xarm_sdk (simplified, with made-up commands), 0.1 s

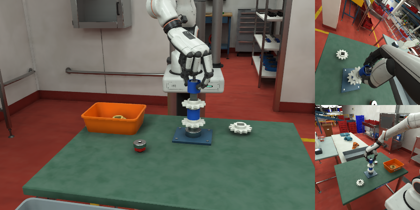R 557 43 212, 0 -1 -100, 58 81 -1, 37, tips 21 36 176, 34 93 178, 8 94 177, -14 61 80, -31 59 73. Base. Camera 1603 39 517, -93 -11 -35, -11 99 -2
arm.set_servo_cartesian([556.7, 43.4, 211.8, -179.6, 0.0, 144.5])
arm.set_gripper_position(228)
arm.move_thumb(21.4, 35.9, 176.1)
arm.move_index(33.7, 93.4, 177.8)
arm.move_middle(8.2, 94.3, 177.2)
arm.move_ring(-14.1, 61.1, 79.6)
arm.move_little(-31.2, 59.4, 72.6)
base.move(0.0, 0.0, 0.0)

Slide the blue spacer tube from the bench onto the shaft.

arm.set_servo_cartesian([556.6, 43.7, 188.7, -179.8, 0.2, 144.4])
arm.set_gripper_position(137)
arm.move_thumb(23.5, 58.7, 170.3)
arm.move_index(31.8, 81.1, 174.6)
arm.move_middle(7.9, 83.3, 173.4)
arm.move_ring(-14.3, 61.5, 79.2)
arm.move_little(-30.6, 59.3, 72.6)
base.move(-0.2, 0.0, 0.0)
